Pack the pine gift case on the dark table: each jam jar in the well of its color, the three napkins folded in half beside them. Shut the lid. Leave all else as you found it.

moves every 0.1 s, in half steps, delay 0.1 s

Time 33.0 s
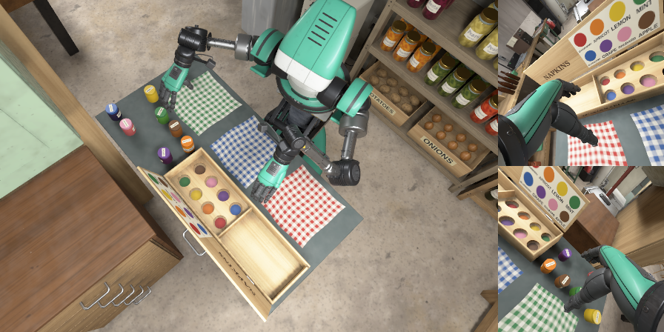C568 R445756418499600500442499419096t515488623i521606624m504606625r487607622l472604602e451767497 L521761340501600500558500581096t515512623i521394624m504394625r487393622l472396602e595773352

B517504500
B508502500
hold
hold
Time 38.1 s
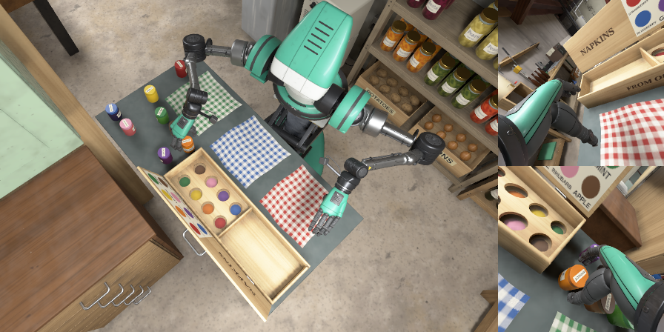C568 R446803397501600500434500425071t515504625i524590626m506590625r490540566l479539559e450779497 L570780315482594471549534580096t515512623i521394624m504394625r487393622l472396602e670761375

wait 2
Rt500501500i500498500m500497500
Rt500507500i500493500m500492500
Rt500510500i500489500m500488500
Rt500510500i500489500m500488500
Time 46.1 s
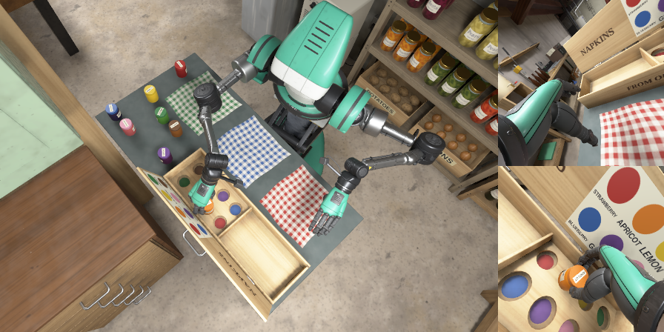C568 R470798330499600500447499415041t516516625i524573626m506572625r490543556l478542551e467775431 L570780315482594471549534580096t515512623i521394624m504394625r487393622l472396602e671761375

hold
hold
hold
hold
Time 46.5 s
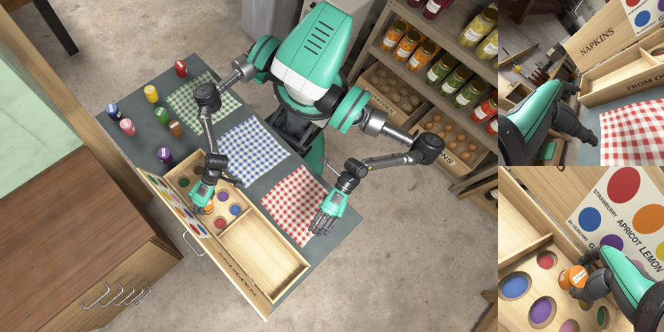C568 R469798329499600500447499415041t516516625i524573626m506571625r490543556l478542551e467774431 L570780315482594471549534580096t515512623i521394624m504394625r487393622l472396602e670761375

hold
R500498500500496500500
R500498500500484498500
R500498500500474498500
R500498500500470498500
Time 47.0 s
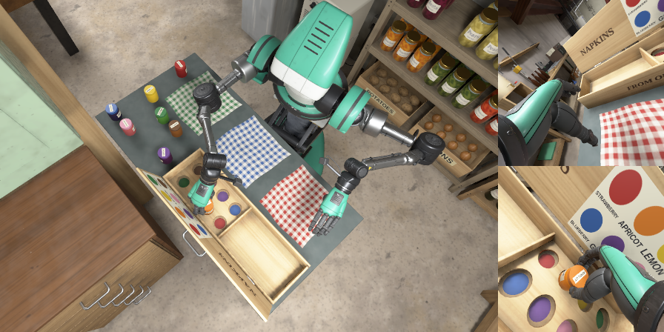C568 R469798329500600500454500411041t516516625i524573626m506572625r490543556l478542551e467774431 L570780315482594471549534580096t515512623i521394624m504394625r487393622l472396602e670761375

R500498500500468498500
R500498500500468500500
R500498500500468500500
R500498500500468500500
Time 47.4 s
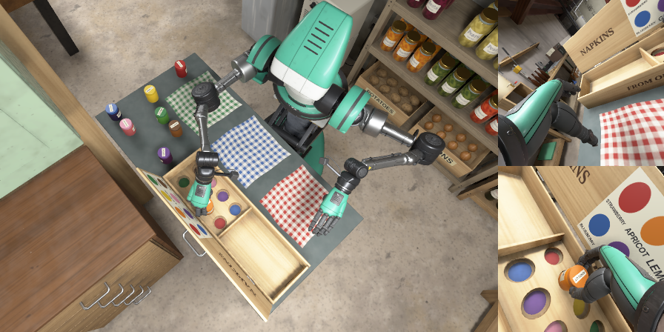C568 R469798329500600500475500403041t516516625i524573626m506572625r490543556l478542551e466775433 L570780315482594471549534580096t515512623i521394624m504394625r487393622l472396602e670761375

R500498500500470500500
R504496500500474500500e498488502
R502498500500480500500e489456511
R498500502e487454513
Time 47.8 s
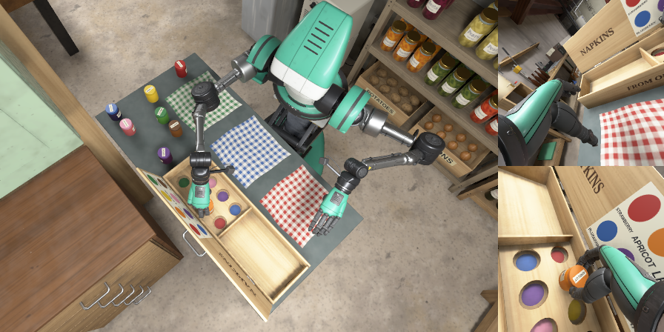C568 R470798329500600500494500400041t516516625i524573626m506572625r490543556l478542551e465775433 L570780315482594471549534580096t515512623i521394624m504394625r487393622l472396602e670761375

R496504502e493478510
R500508500500500498500e498498504
R500506500
R500508502
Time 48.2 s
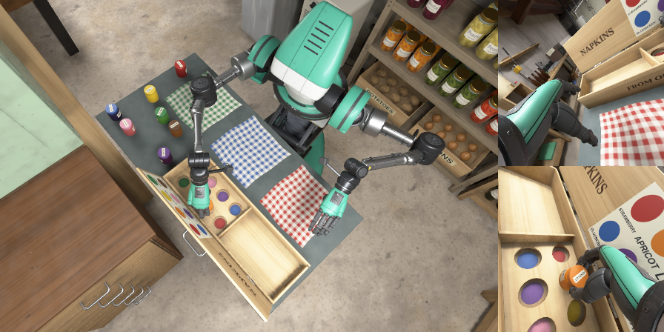C568 R469800329500600501499501400041t516516625i524573626m506572625r490543556l478542551e464769435 L570780315482594471549534580096t515512623i521394624m504394625r487393622l472396602e670761375

R500506502
R500506502
R500504500
R500506500
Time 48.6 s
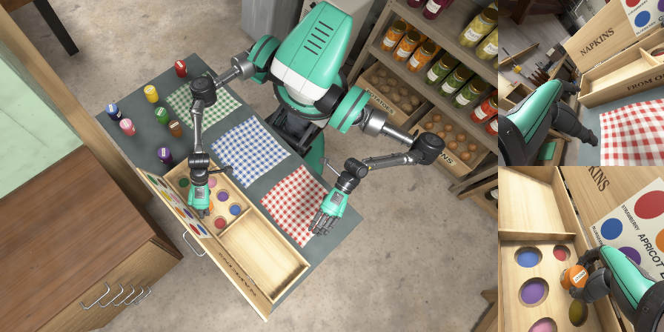C568 R469801329501600501499501400041t516516625i524573626m506572625r490543556l478542551e463770435 L570780315482594471549534580096t515512623i521394624m504394625r487393622l472396602e670761375

R500508500
R500498500
hold
hold
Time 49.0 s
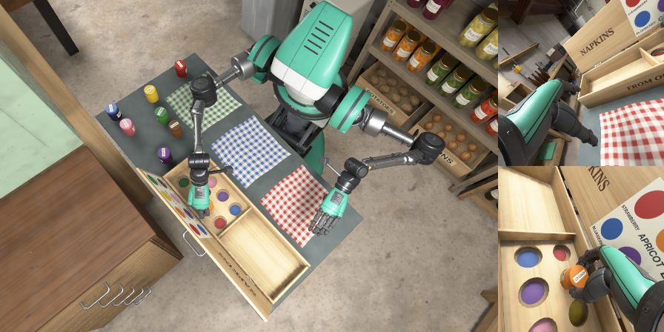C568 R469802329500600501499501400041t516516625i524573626m506572625r490543556l478542551e463770435 L570780315482594471549534580096t515512623i521394624m504394625r487393622l472396602e670761375

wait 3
R500500502t500518497i498491498m500492498
Rt500508499i499496499m500497499
Rt500499500i500501500m500501500
hold
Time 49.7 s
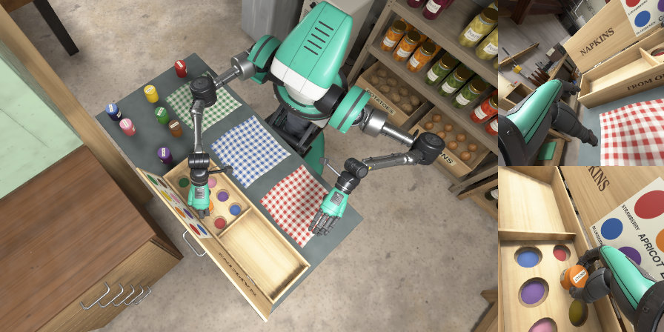C568 R469802329501600501499501400044t516514625i524574626m506573625r490543556l478542551e463770435 L570780315482594471549534580096t515512623i521394624m504394625r487393622l472396602e670761375

Rt500498500i500502500m500501500
Rt500498500i500502500m500502500
R500500500t500496500i500504500m500504500
Rm500505500
Rt500499500m500505500
Rt500501500m500505500
Rm500505500
Rm500506500
R500500500m499506500
hold
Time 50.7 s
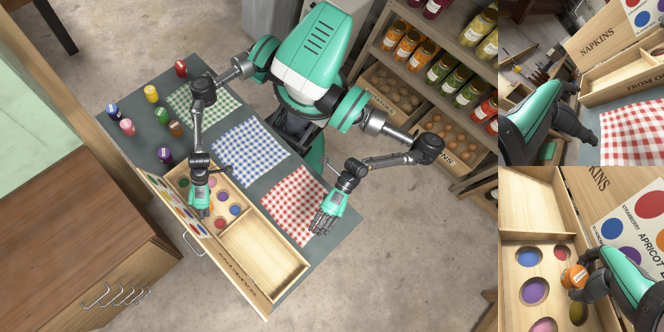C568 R469802329500600501499501400051t516511625i524579626m507576625r490543556l478542551e463770435 L570780315482594471549534580096t515512623i521394624m504394625r487393622l472396602e670761375

Rm499505501
R498500500500500500500
R498498500
R498490498500504500500
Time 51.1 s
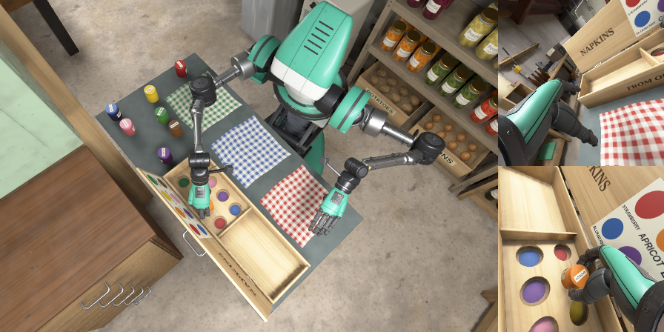C568 R470802330500600500499500400052t516512625i524579626m506578625r490543556l478542551e463770436 L570780315482594471549534580096t515512623i521394624m504394625r487393622l472396602e670761375

R498478498500508500500
R498466500498514502500m499503500
R500456500498520502500
R502462504500518500500t500501500i500501500r500499502l500499501
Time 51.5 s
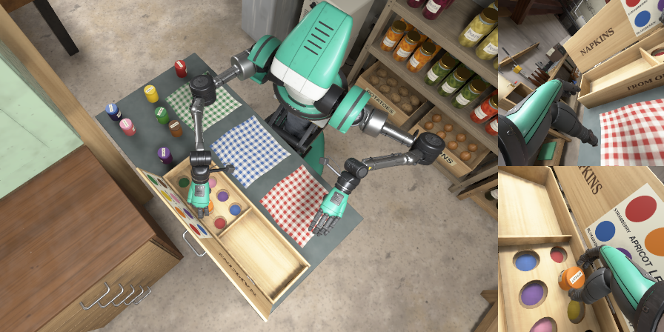C568 R469798329500600500494500400053t516512625i524579626m506581626r490543556l478542551e463768436 L570780315482594471549534580096t515512623i521394624m504394625r487393622l472396602e670761375

R505472508500512500500t499502500m501498500r500497503l501497503
R509474515500514500500r500498506l501498505
R511464521500520500500i499500500r500499504l500499504
R511456539500526500500r500500503l500500503
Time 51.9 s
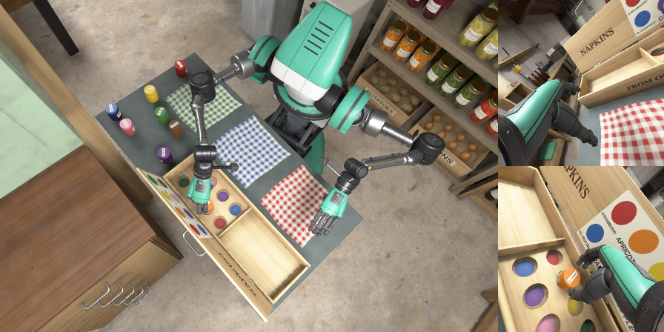C568 R471790331500600499480499402051t515513625i524579626m506580625r490540560l479539554e463764436 L570780315482594471549534580096t515512623i521394624m504394625r487393622l472396602e670761375

R510452557500530500500t500501500r500500502l500501503
R503460576500528500500r500500502
R492474592502522500500r500500502l500500502
R485488599502516500500r500500502
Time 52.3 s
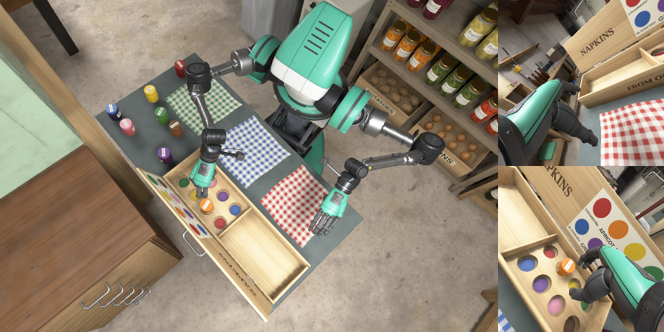C568 R472782342499600499463499407050t515514625i523579626m506579625r490540563l478540557e458760444 L570780315482594471549534580096t515512623i521394624m504394625r487393622l472396602e670761375

R483492601502512500500r500500502
R483492603502512498500r500500502l501500501
R483492603502512498500
R483494603502512500500l501500501
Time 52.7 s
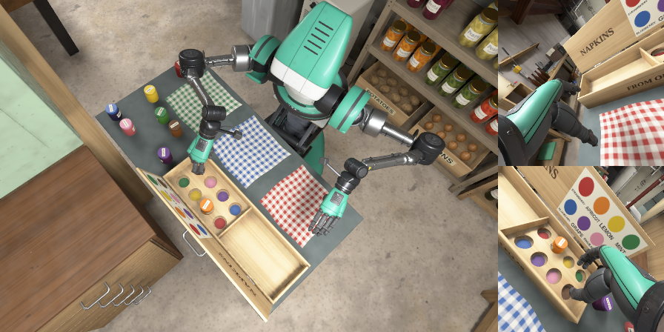C568 R468780366499600499452499413050t515514625i523579626m506579625r490540565l479539559e451760461 L570780315482594471549534580096t515512623i521394624m504394625r487393622l472396602e670761375

R483494603502512500500
R483494603502512498500
R483492601502512498500
R483492601502512498500
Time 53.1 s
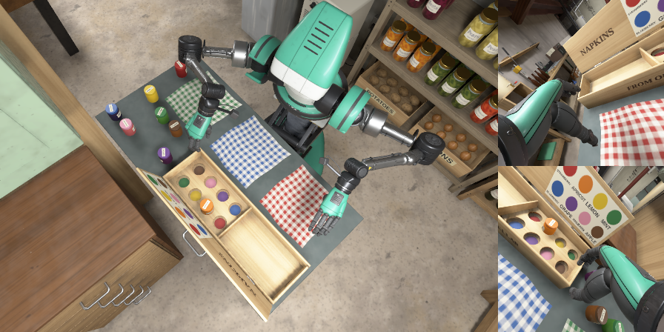C568 R464778388499600499444499417050t515514625i523579626m506579625r490540566l479539559e448762479 L570780315482594471549534580096t515512623i521394624m504394625r487393622l472396602e670761375

R483492603502514500500
R483494603502512500500
R483494603502512500500
R483492603502512498500
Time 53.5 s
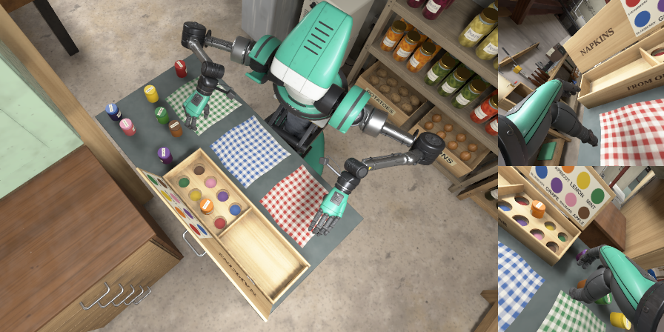C568 R461777406499600499437499423050t515514625i523579626m506579625r490540566l479539559e450763499 L570780315482594471549534580096t515512623i521394624m504394625r487393622l472396602e670761375

R485492601502512498500
R486494589502510500500
R487496573502508500500
R491496549500506498500
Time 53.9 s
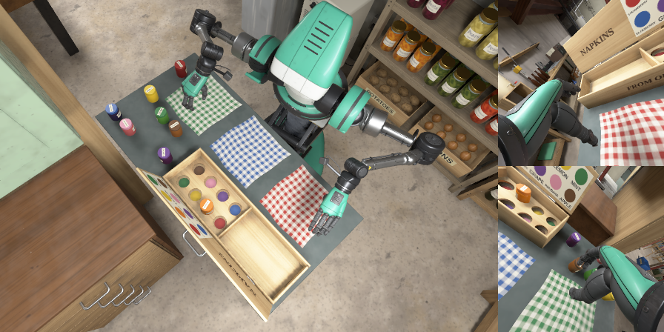C568 R457776429499600500429499429050t515514625i523579626m506579625r490540566l479539559e458766519 L570780315482594471549534580096t515512623i521394624m504394625r487393622l472396602e670761375

R496498530500504498500
R499498514
hold
hold
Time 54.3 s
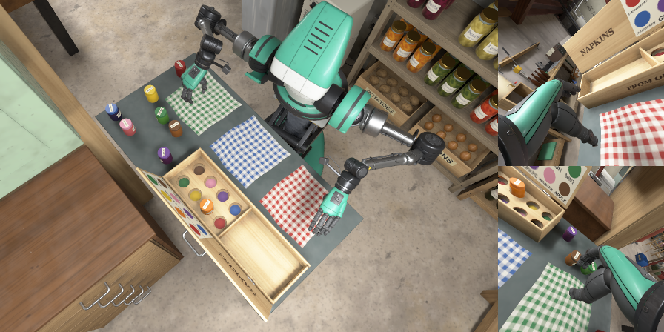C568 R457775434500600500428500431050t515514625i523579626m506579625r490540566l479539559e463767526 L570780315482594471549534580096t515512623i521394624m504394625r487393622l472396602e670761375

hold
hold
R500502498500500498500
R504504494496502494500
R509506491493506488500
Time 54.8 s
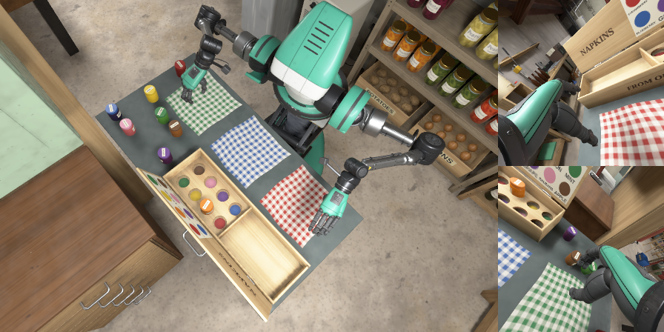C568 R456775434500600500428500431050t515514625i523579626m506579625r490540566l479539559e463767526 L570780315482594471549534580096t515512623i521394624m504394625r487393622l472396602e670761375

R513508485489508479500
R517510479486510471500
R522510473484512465500
R524510470483518459500
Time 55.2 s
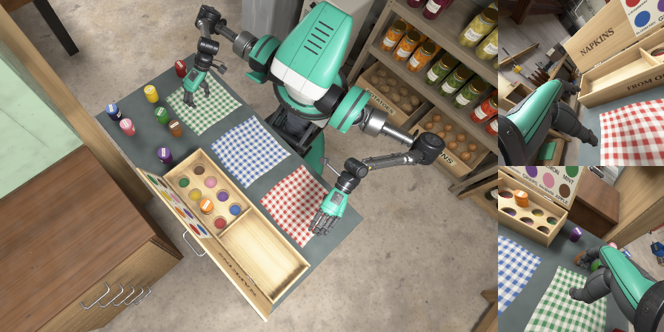C568 R460778430518598491424508436050t515514625i523579626m506579625r490540566l479539559e463767526 L570780315482594471549534580096t515512623i521394624m504394625r487393622l472396602e670761375

R526508468481522451500
R528504464480526443500
R527500462478532436500
R523494459479538428500
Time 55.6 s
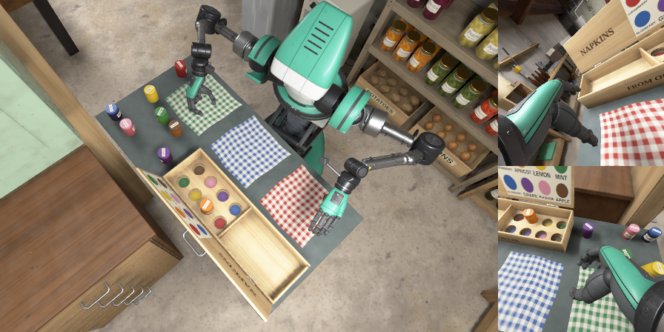C568 R468778422550582472421530447050t515514625i523579626m506579625r490540566l479539559e463767526 L570780315482594471549534580096t515512623i521394624m504394625r487393622l472396602e670761375

R519488457481542421500
R509478454484548413500e506492504
R495466456482554407500e509490511
R481446459476560400500e517492519
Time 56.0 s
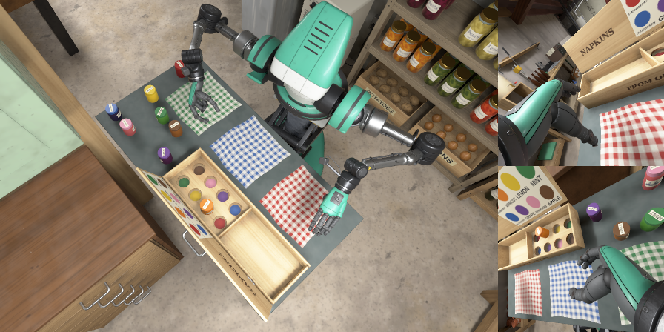C568 R472774413572545447433564463050t515514625i523579626m506579625r490540566l479539559e464767527 L570780315482594471549534580096t515512623i521394624m504394625r487393622l472396602e670761375

R462416469467564398500
R441396484461566395500
R420386503457564391500
R398390523451564387500
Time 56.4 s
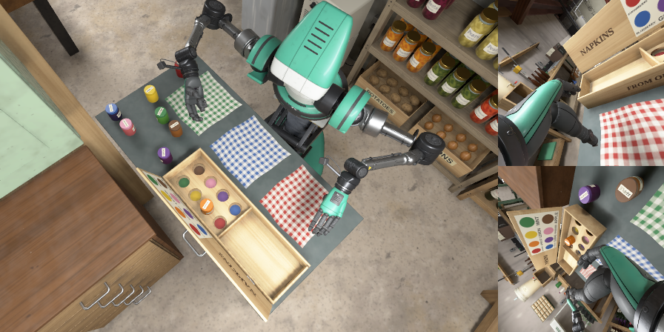C568 R461752404541473413486593465050t515514625i523579626m506579625r490540566l479539559e468766532 L570780315482594471549534580096t515512623i521394624m504394625r487393622l472396602e670761375

R379402546448564380500
R365420571442560376500
R355442597434558375500
R354468619428556377500
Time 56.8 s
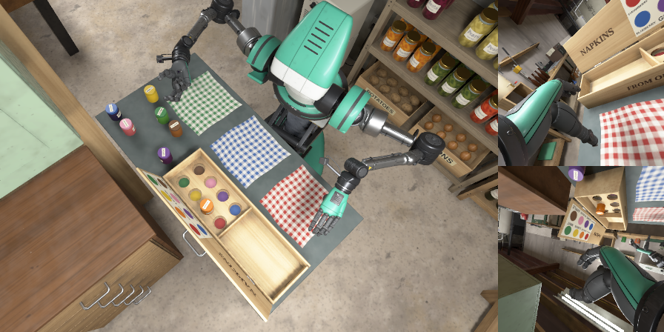C568 R431732416459441431535560428050t515514625i523579626m506579625r490540566l479539559e477764540 L570780315482594471549534580096t515512623i521394624m504394625r487393622l472396602e670761375

R370494614431552389500
R412508560453540425500
R455516487486526465500e462496475
R484526437511512485500e439500456
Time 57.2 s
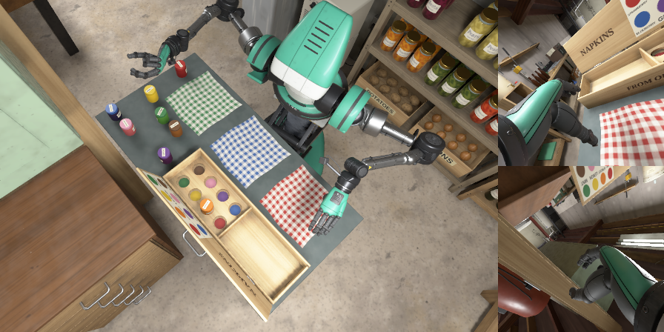C568 R405733434409468474527502404050t515514625i523579626m506579625r490540566l479539559e482764543 L570780315482594471549534580096t515512623i521394624m504394625r487393622l472396602e670761375

R499540418527504490500e435504450
R512552417531496486500e441504448
R519560419522490467500e445506446
R525576423501490430500
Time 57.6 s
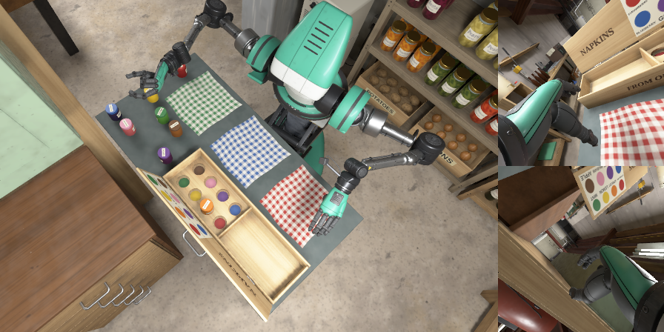C568 R405743418406484470527517405050t515514625i523579626m506579625r490540566l479539559e469765533 L570780315482594471549534580096t515512623i521394624m504394625r487393622l472396602e670761375

R535582428481496395500
R552580433476502378500
R572570439478506376500
R588558444486508381500
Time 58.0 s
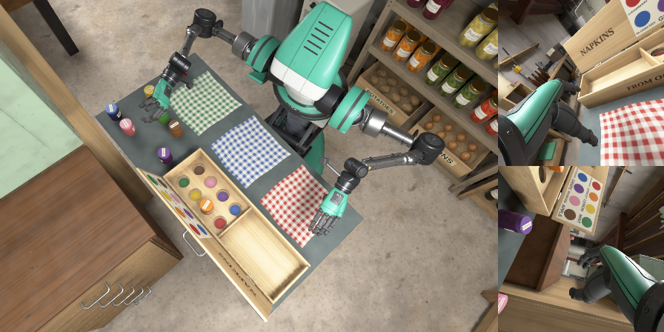C568 R413760404415541467531489406050t515514625i523579626m506579625r490540566l479539559e459767521 L570780315482594471549534580096t515512623i521394624m504394625r487393622l472396602e670761375

R597544450495508389500e468504442
R597532462503508400500e477502452
R577520487510514414500e484498465
R528520524516528435500
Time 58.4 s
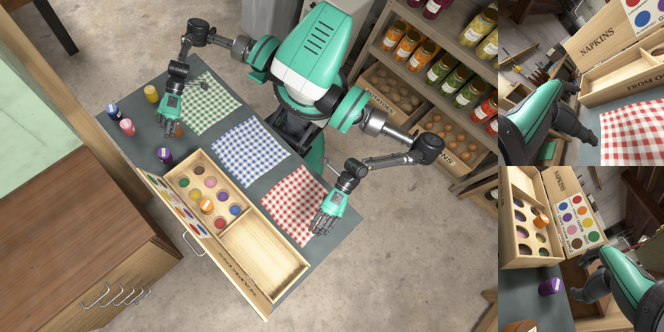C568 R437773394476592470501470405050t515514625i523579626m506579625r490540566l479539559e453769509 L570780315482594471549534580096t515512623i521394624m504394625r487393622l472396602e670761375

R468518566521548459500
R425516599522560475500
R417512611519560485500
R429508606517554491500
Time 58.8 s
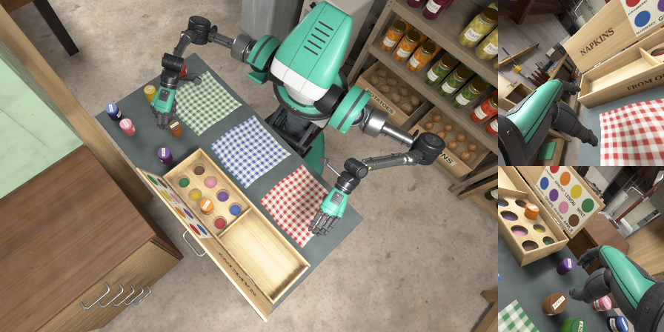C568 R430777410496599488460488409050t515514625i523579626m506579625r490540566l479539559e454768512 L570780315482594471549534580096t515512623i521394624m504394625r487393622l472396602e670761375

R444506591514546493500
R455504575510538495500
R466504558508530497500
R479502541506522498500
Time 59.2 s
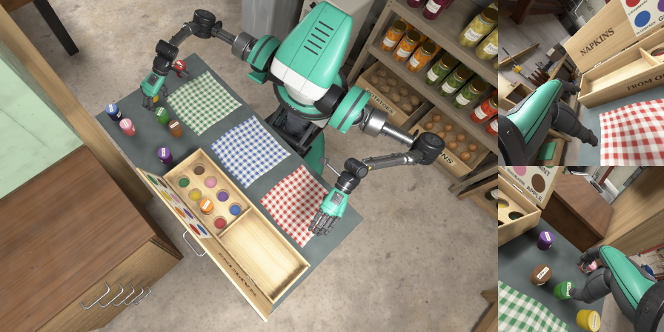C568 R419779428500600498433498426050t515514625i523579626m506579625r490540566l479539559e458767520 L570780315482594471549534580096t515512623i521394624m504394625r487393622l472396602e670761375

R490500523504512500500
R497500510502504500500
hold
hold
hold
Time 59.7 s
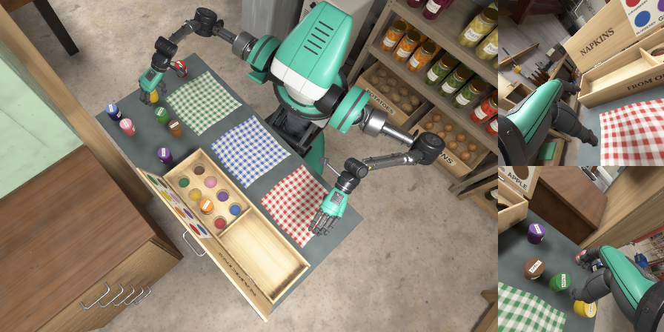C568 R417779432500600500427500431050t515514625i523579626m506579625r490540566l479539559e460767522 L570780315482594471549534580096t515512623i521394624m504394625r487393622l472396602e670761375

Ri500501500m500501500
R500504500500498500500t500494500i500506500m500506500
R498510498500494500500t500490500i500510500m500510500
R496520498500490500500
R496530498500486500500
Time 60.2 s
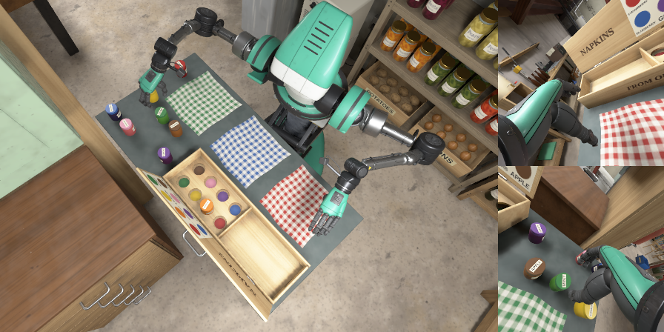C568 R417780432500600500429500429064t515508625i523586626m507586626r490540566l479539559e460767522 L570780315482594471549534580096t515512623i521394624m504394625r487393622l472396602e670761375

R496544500500482502500
R496554500500480502500e509506517
R496562498500486500500
R496562498498494500500
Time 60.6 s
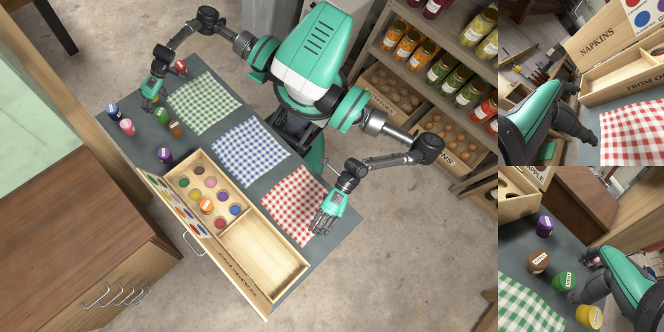C568 R416791432500600500439500421070t515504625i523589626m507589625r490540566l479539559e462767525 L570780315482594471549534580096t515512623i521394624m504394625r487393622l472396602e670761375

R500558500
R502544500
R500530502
R498518500
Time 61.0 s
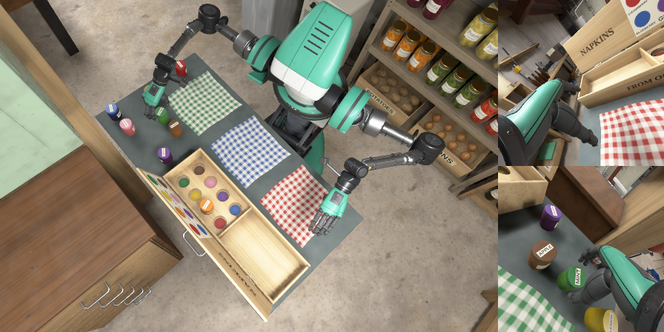C568 R416802431500600500440500420070t515504625i523589626m506589625r490540566l479539559e464767527 L570780315482594471549534580096t515512623i521394624m504394625r487393622l472396602e670761375

R500508500
hold
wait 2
Rt500505500i500495500m500494500
Rt500510500i500490500m500489500
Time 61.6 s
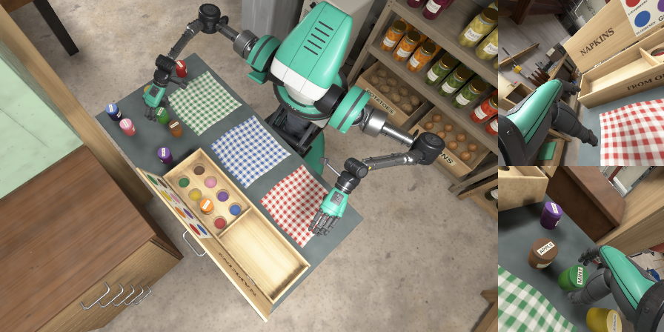C568 R416803431500600500440500420070t515504625i523589626m506589625r490540566l479539559e464767528 L570780315482594471549534580096t515512623i521394624m504394625r487393622l472396602e670761375

Rt500511500i500489500m500488500
Rt500510500i500489500m500488500
Rt500510500i500489500m500495500
Rt500509500i500495500m500494500
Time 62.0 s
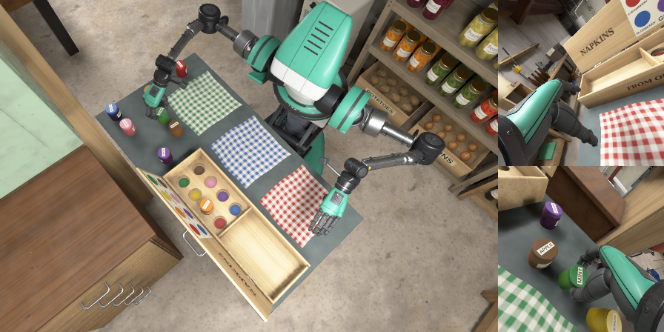C568 R416803432500600500440500420047t515515625i523578626m506577626r490540566l479539559e464767528 L570780315482594471549534580096t515512623i521394624m504394625r487393622l472396602e670761375

Rt500501499i500498499m500498499
Rt501509498i499495498m500494498r500500498l500500498
Rt501516497i499491498m499491497r500500497
Rt502520496i499490498m499491497l500500497
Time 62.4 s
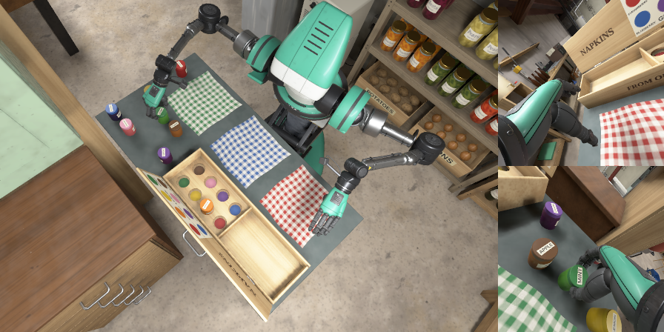C568 R416803431500600500440500420044t515516625i524575626m506574626r490540566l479539559e464767528 L570780315482594471549534580096t515512623i521394624m504394625r487393622l472396602e670761375

Rt501521496i499489498m500489497r500500497
Rr500500497l501501498
Ri499488498l501501498
Rr500500497l501501498
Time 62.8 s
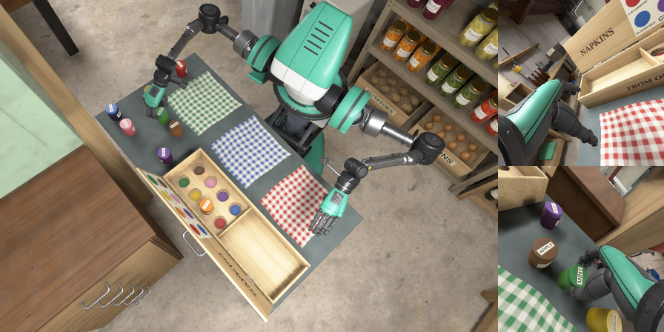C568 R416803431500600500440500420042t515517624i524574625m506573625r490540562l479540556e464767528 L570780315482594471549534580096t515512623i521394624m504394625r487393622l472396602e670761375

hold
R500494500t502521496i499489498r500501497l500500498
R500482500
R500464500r500501498l500500498
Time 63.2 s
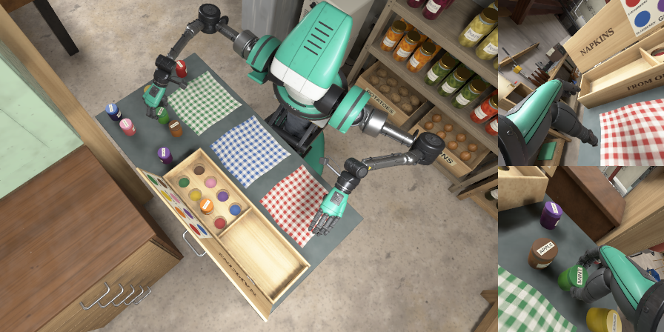C568 R416803432500600500440500420041t515517624i524574625m507573625r490540559l479541554e464767528 L570780315482594471549534580096t515512623i521394624m504394625r487393622l472396602e670761375

R502444500
R502424500r499501498l500501498
R502408498500498500500
R507416480500494500500
